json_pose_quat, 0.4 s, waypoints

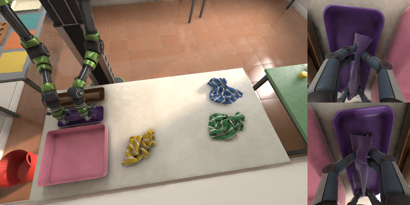R 558 -103 54, -3 0 -100, -100 0 3, 10, tips 0 -14 144, 12 15 146, -12 12 145. L 558 52 54, -3 0 -100, 100 0 -3, 2, tips 0 8 144, 12 -10 146, -12 -11 146. Base. Camera 1013 476 1057, -44 5 -90, 14 99 -1
{"right": {"position": [0.558, -0.103, 0.054], "rotation": [0.013, 0.706, -0.708, -0.011], "gripper": 0.010, "thumb": [0.000, -0.014, 0.144], "index": [0.012, 0.015, 0.146], "middle": [-0.012, 0.012, 0.145]}, "left": {"position": [0.558, 0.052, 0.054], "rotation": [0.011, -0.705, -0.709, 0.010], "gripper": 0.002, "thumb": [0.000, 0.008, 0.144], "index": [0.012, -0.010, 0.146], "middle": [-0.012, -0.011, 0.146]}, "base": [0.000, 0.000, 0.000]}

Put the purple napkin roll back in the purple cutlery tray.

{"right": {"position": [0.539, -0.104, 0.039], "rotation": [0.029, 0.705, -0.708, -0.027], "gripper": 0.000, "thumb": [0.000, -0.005, 0.140], "index": [0.012, 0.006, 0.143], "middle": [-0.012, 0.007, 0.143]}, "left": {"position": [0.538, 0.052, 0.038], "rotation": [0.017, -0.704, -0.710, 0.013], "gripper": 0.000, "thumb": [0.000, -0.001, 0.139], "index": [0.012, -0.001, 0.143], "middle": [-0.012, -0.001, 0.142]}}
